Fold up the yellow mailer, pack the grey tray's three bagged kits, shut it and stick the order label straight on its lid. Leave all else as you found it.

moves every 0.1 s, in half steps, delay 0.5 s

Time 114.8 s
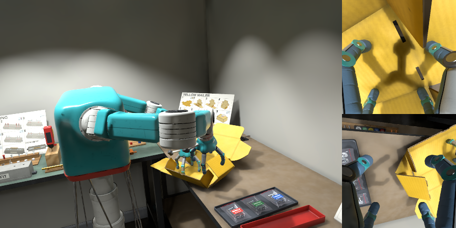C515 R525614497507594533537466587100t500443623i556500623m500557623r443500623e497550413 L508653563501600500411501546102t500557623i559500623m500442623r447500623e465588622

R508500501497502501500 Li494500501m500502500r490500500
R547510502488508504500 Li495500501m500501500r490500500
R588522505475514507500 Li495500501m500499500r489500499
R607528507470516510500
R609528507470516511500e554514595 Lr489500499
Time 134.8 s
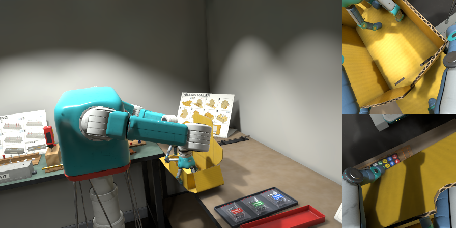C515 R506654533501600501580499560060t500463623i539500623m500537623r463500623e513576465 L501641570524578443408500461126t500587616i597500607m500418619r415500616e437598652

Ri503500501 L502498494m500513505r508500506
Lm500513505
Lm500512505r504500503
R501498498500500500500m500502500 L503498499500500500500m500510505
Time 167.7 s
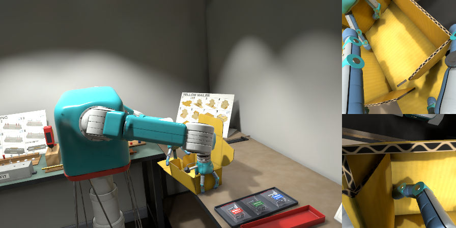C515 R524654519499600507531494595123t500455624i494500611m500590612r455500624e513572450 L502639560536571440414500449126t500584617i571500625m500415617r427500623e435605647

Lt500501499m500491488r488500488
L504500501501502498500t500492506i491500506m500503502r500500499
Rt500500501r505500501 L506500502t500488509i487500509m500508507r509500506
Rr508500502 L506502500501504498500t500489508i488500508m500508507r513500509
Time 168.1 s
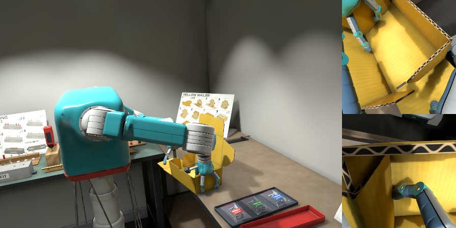C515 R524654519498600507531494595123t500454622i494500611m500590612r452500622e513572450 L502639559535571439414500450126t500599605i597500608m500403607r408500612e436605646

Rt500501502r509500502 L507502499t500493505i495500503r512500508
Rr509500502 L504500495498502499500t500496503i497500502m500490489r505500503
Rr510500502 L504500495t500499501i499500500m500490489r501500500
Rr512500501 Lt500494503i492500504m500496496r506500504
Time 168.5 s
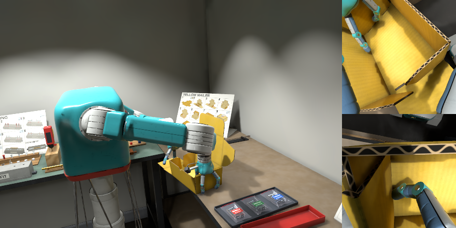C515 R524654519498600507531494595124t500454623i494500611m500590612r450500622e513572451 L502639559534572439413500450126t500595608i594500609m500400605r401500606e436605646

Lt500494503i492500505m500498498r508500505
Li492500504m500499499
Lt500497502i496500502
Lt500497502i497500501m500499499r503500501
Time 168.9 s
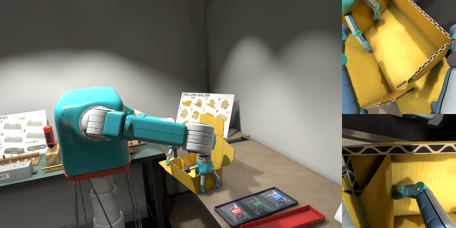C515 R524654519498600506531494595123t500454624i494500611m500590612r451500623e513572451 L503640560534571439413500451126t500586615i586500615m500404609r413500614e436605646

Lt500495504i496500503m500502502r505500503
Li495500503m500503502
Lt500494503m500503502r504500502
Lt500495502
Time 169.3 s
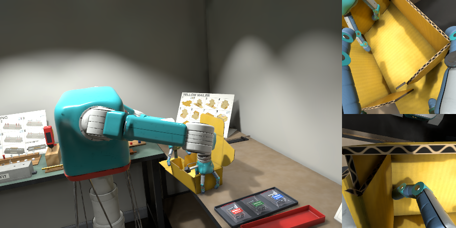C515 R524654519498600506532495595123t500454624i494500611m500590612r452500624e513572451 L503640560534571439413500452126t500582617i577500619m500403608r419500618e436605646

Li498500501r502500501
hold
Lt500493504i495500503m500508506r505500503
L505500498
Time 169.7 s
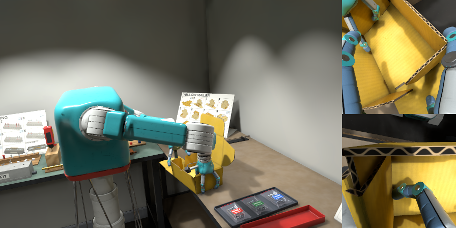C515 R524654519498600506532495595123t500454624i494500611m500590612r452500624e513572451 L503640560534571438412500452126t500580619i573500622m500405609r424500620e436605646

L507500499500502500500
L508502497
Li498500500
L507502494502502501500m500507505r501500500
hold
L507502494
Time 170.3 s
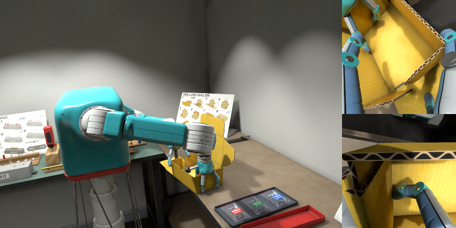C515 R524654519498600506532494595123t500454624i494500611m500590612r452500624e513572451 L503640560534571438412500452126t500577621i568500625m500407611r429500623e437605646

hold
L504502495
hold
Lt500495502m500508505
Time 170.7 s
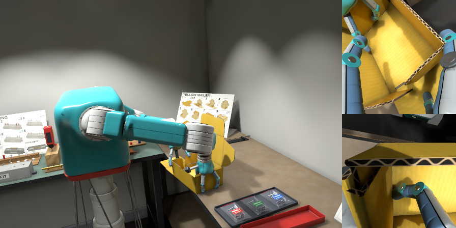C515 R524654519498600507532494595123t500454624i494500611m500590612r453500624e513572450 L504640560533571438411500454126t500577621i566500625m500407611r431500624e437604646

L504502495
L504502495500500500500
hold
L504502495500502500500
hold
L503504493500504500500m500508506
L504504491
L504506491499506502500
Rt500499499r500500499
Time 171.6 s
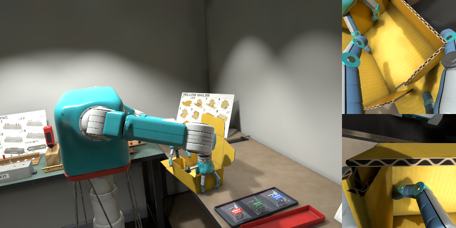C515 R524654519498600507532494595123t500454624i494500611m500590612r453500624e513572450 L504640560533571438411500454126t500577620i566500625m500408611r431500624e437604646

Rt500499498 L504506491502506501500
Rt500498498r500500498 L502506490502506501500m500511507
Rr501500499 L503506488500506500500
Rt500498500r501500500
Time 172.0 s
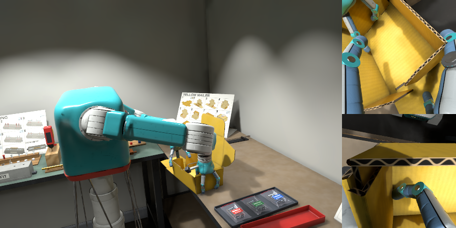C515 R524654519498600507532494595123t500454624i494500611m500590612r454500624e513572450 L504641560532571437411501455126t500577620i566500625m500407610r431500624e438604646

Rt500498502r502500502 Lr500499500
Lr500499500
Rt500500501r500500501 Lm500509507r500499500
Rt500500501r500500501 Lr492500498
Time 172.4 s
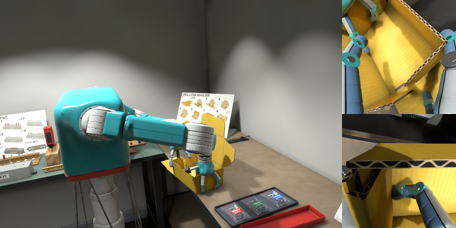C515 R524654519498600508532493595123t500454622i493500611m500590612r453500622e513572450 L505641560531571437410501457126t500577621i566500625m500406610r432500624e438604645

Lr490500497
Rt500501502r501500502 Lr488500495
Lr483500493
Rr501500502 Lm500511508r483500492
L502506490
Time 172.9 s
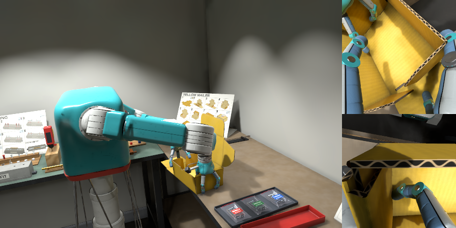C515 R524654519498600508532494595123t500454623i494500611m500590612r453500623e513572450 L505641560531571437410501457126t500577621i566500625m500406610r432500624e438604645

hold
hold
hold
hold
hold
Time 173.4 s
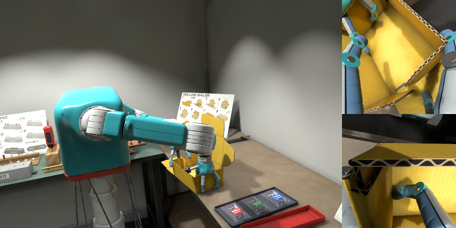C515 R524654519498600507532494595123t500454624i494500611m500590612r454500624e513572450 L505641560531571437410501457126t500577621i566500625m500406610r432500624e438604645

L501508492499502502500
hold
L499510493501500503500
hold
L498510495499500502500
L498510495499498502500r490500496
L498512495m500509507r488500495
Lr486500494
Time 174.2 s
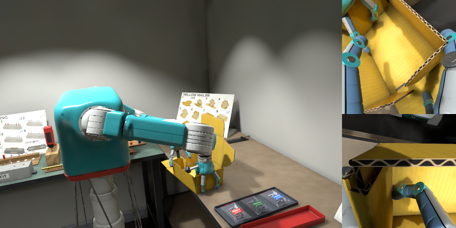C515 R524654519498600507532494595123t500454624i494500611m500590612r454500624e513572450 L505641560531571437410501456126t500577620i566500625m500407610r432500624e438604645

Lr484500493
Lr483500492
hold
hold
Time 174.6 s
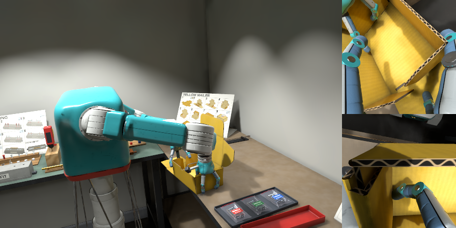C515 R524654519498600507532494595123t500454624i494500611m500590612r454500624e513572450 L505641560533571438411502455126t500577620i566500625m500408611r432500624e438604646

R492518499
R492510499
R493506497t500499498r500500499
R496504494
R499504491t500498497r501500498
R504504489t500499499
Rt500500501
R502502494r499500500
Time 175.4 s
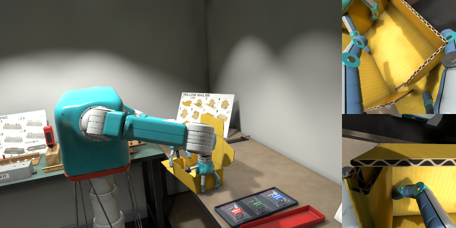C515 R524654519497600507531494595123t500454624i494500611m500590612r454500624e513572450 L505641560532571438411501455126t500577620i566500625m500407611r432500623e438604646

Rr499500501
hold
Rt500491500r491500501
Rt500492501r492500501
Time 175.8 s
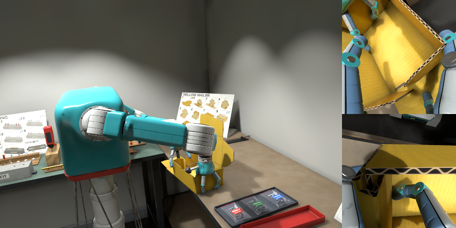C515 R524654517496600508531494595124t500453622i493500611m500590612r454500622e513572449 L505641559533571438411501455126t500576621i566500625m500408612r431500623e438605645

Rt500483498r483500498
Rt500479495r483500497
Rt500481495r483500496
Rt500487496r483500495
Rt500491498r485500495
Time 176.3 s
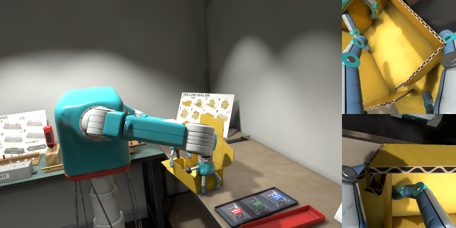C515 R524654517497600508531494595126t500446624i494500611m500590612r449500623e513572449 L505641559533571438411501455126t500576621i566500625m500408612r431500623e438605645

Rt500492498
Rt500493497r493500498
Rt500492496r495500499
Rt500493496r495500499
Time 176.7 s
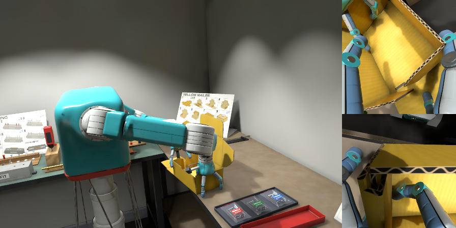C515 R524654517497600508531494595126t500425619i494500611m500590612r431500620e513572449 L505641559533571438411501455126t500576621i566500625m500408612r431500623e438605645

Rt500494497r495500499
Rt500495497r495500498
Rt500495496r494500497
R503502493r494500496
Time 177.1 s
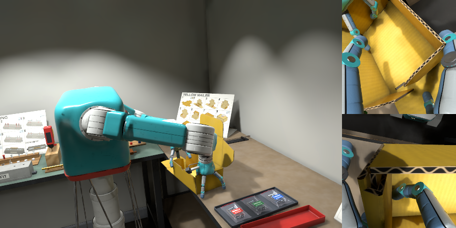C515 R524654517497600508531494595126t500415615i494500611m500590612r419500616e513572449 L505641559533571438411501455126t500576621i566500625m500408612r431500623e438605645

R504502489r494500496
hold
Rr497500498 Lr494500499
hold
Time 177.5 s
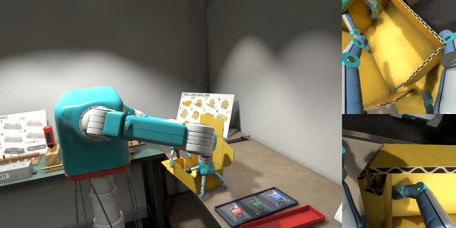C515 R524654517497600508531494595126t500408611i494500611m500590612r412500614e513572449 L505641559533571438411501455126t500576621i566500625m500408612r431500623e438605645

Lm500508506r493500498
Lr489500496
R500510496 Lr485500493
R500518496 Lm500508506r483500492
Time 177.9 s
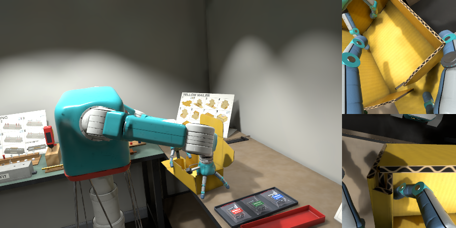C515 R525654516497600508531494595126t500406609i494500611m500590612r407500610e513572448 L505641559532571438411501455126t500575621i566500625m500409613r432500623e438605645

R500524496
R500528496
R499526493 L497512497499500502500
L499512497
hold
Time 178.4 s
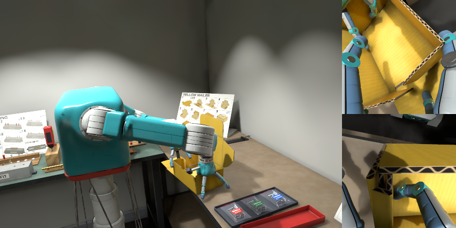C515 R525655516497600508531493595126t500406609i494500611m500590612r406500609e513572448 L505641559532571438411501455126t500575621i566500625m500410614r432500624e438604645

Lr492500498
Rm500495504 Lm500507505r491500497
Rm500488508 Lr489500496
Rm500484509 Lr485500494
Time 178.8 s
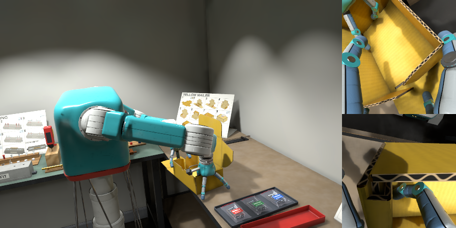C515 R525655517498600508531493595126t500406609i494500611m500590612r406500609e513573448 L505641559534571438411502454126t500574622i566500625m500411615r432500623e438605645

Rm500483508 Lt500498501m500507505r483500492
Rm500485506
Rm500488504
Rm500491502
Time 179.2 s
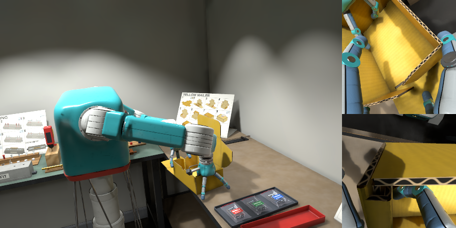C515 R525655517498600508531493595126t500406609i494500611m500586616r406500609e513573448 L505641560533571438411502454126t500574622i566500625m500413616r432500624e438605645

Rm500492501
Rm500492501
Rm500490501
Rm500488501
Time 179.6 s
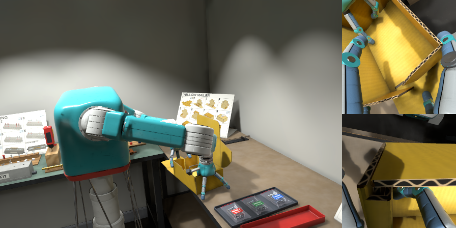C515 R525655517498600508531493595126t500406609i494500611m500569624r406500609e513573448 L505641560534571438411502454126t500574622i566500625m500413616r432500624e437605645

Rm500486501
Rm500484501
L496508499m500505503r495500499
L490494513500504504500t500499500m500501501r498500500
L481478531500506504500t500501500i501500500m500499499r499500500
L469468550503506503500t500504499i503500500m500496498r499500500
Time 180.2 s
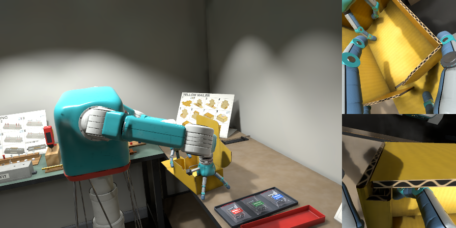C515 R525655517499600509531492595126t500406609i494500611m500560624r406500609e512573448 L505641560534571438411502453126t500574622i566500625m500414617r432500623e437605645

L459472565507502505500t500514492i517500492m500488491r485500492
L449478572509500506500t500518488i523500487m500484487r479500488e453456559
L446484571513502505500t500513490i520500488m500485486r482500489
L449496551516508502500i512500492m500489489r490500493
L456508530520514497500i506500496m500492492
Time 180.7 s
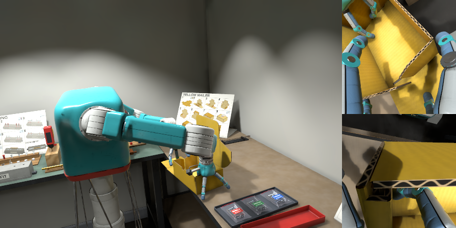C515 R525655517499600510530491595126t500406609i494500611m500557624r406500609e512573448 L502638564531572438410501456126t500574622i566500625m500416618r430500623e434601651

L458520513525518493500i503500498
L461526501525522491500m500497496
L461530495525524491500
L462530493525524491500m500499499
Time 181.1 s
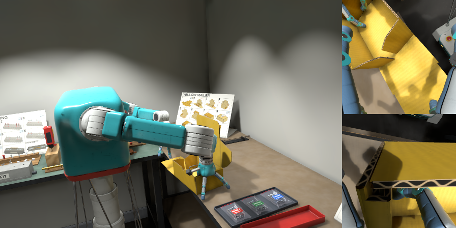C515 R525655517499600510531491595126t500406609i494500611m500557624r406500609e512573448 L490634579528578444410502457126t500591611i588500614m500402607r411500613e424592662

L462532493526522489500m500500501
L462532493526522489500m500502502
L463530491525522491500m500505504
L463530491525524491500m500505504
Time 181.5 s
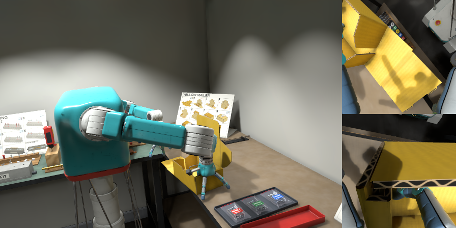C515 R525655517499600510530491595126t500406609i494500611m500557624r406500609e512573448 L480639582526585454405513472126t500592610i592500611m500397601r409500611e422592663

L461532491526524489500m500505504
L461534491526524489500m500504502
L460536488523526492500m500503502
L458540487519528495500
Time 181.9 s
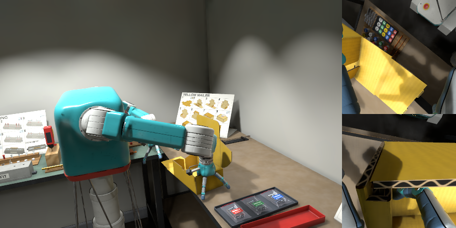C515 R525655517499600510530491595126t500406609i494500611m500557624r406500609e512573448 L472647581526591467404525492126t500592610i592500611m500400605r408500611e423595661

L457542485519530497500
L459540484517528496500
L476524490512518498500
L493506497504506500500
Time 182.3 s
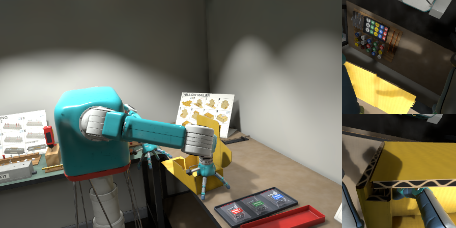C515 R525655517499600510530491595126t500406609i494500611m500557624r406500609e512573448 L463654579529593480407532515126t500592610i592500611m500408610r408500611e423601658

hold
hold
Lt500499502i495500504m500495497r497500499
Li489500508
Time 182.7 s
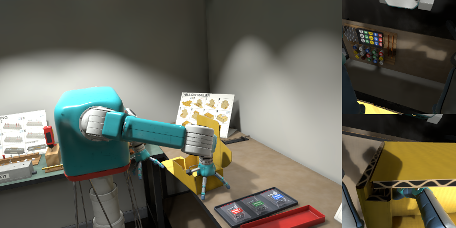C515 R525655517499600510530491595126t500406609i494500611m500557624r406500609e512573448 L454663576529595486413532537126t500592610i592500611m500408611r408500611e423606654

Li484500509m500496497
Li483500509
Li483500507
Li482500506
